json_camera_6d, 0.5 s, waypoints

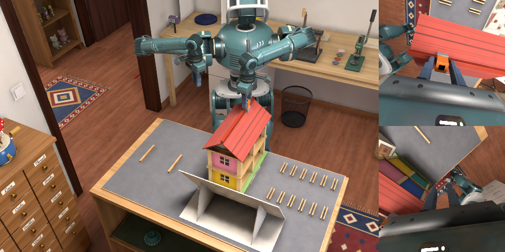R 35 -208 1826, 7 76 65, -50 -54 68, 24. L 254 -105 1710, 7 76 65, -49 59 -64, 38. Base. Camera 1419, -6 -76 -65
{"right": {"position": [0.035, -0.208, 1.826], "rotation": [-0.863, 0.370, -0.344, -0.500, -0.538, 0.679], "gripper": 0.024}, "left": {"position": [0.254, -0.105, 1.710], "rotation": [0.868, 0.275, -0.413, -0.492, 0.592, -0.638], "gripper": 0.038}, "base": [0.000, 0.000, 0.000]}

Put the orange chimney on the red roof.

{"right": {"position": [0.035, -0.208, 1.826], "rotation": [-0.863, 0.370, -0.343, -0.500, -0.538, 0.679], "gripper": 0.024}, "left": {"position": [0.272, -0.161, 1.706], "rotation": [0.868, 0.270, -0.417, -0.491, 0.596, -0.636], "gripper": 0.060}, "base": [0.000, 0.000, 0.000]}
